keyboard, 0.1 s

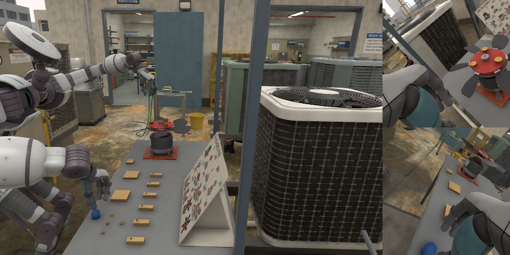R -348 563 808, 1 100 1, 19 -1 98, 39, tips 21 28 153, 33 88 155, 9 88 155. L -292 306 1686, 0 100 0, -93 0 36, 28, tips 22 -34 153, 34 -82 154, 9 -82 154. Base. Camera 637, 1 31 95, 100 -2 0

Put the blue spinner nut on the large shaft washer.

R> a1 f6 s2
